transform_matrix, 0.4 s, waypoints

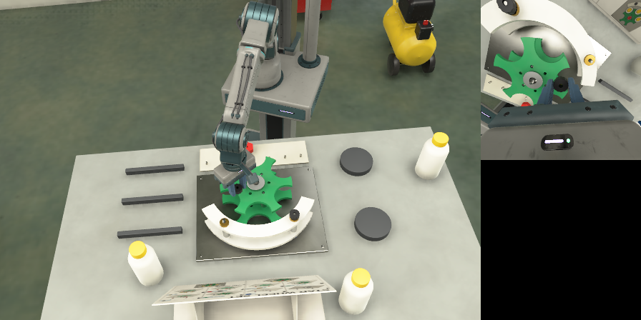R 644 124 181, 0 0 -100, 86 -51 0, 29. Base. Camera 1306 450 1259, -56 -26 -79, -34 94 -7
matrix: 0.507 0.862 -0.002 0.644 0.862 -0.507 0.000 0.124 -0.001 -0.002 -1.000 0.181; gripper: 0.029
base: 0.000 0.000 0.000

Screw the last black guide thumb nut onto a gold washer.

matrix: 0.302 0.953 0.001 0.720 0.953 -0.302 0.002 0.107 0.002 0.001 -1.000 0.172; gripper: 0.000
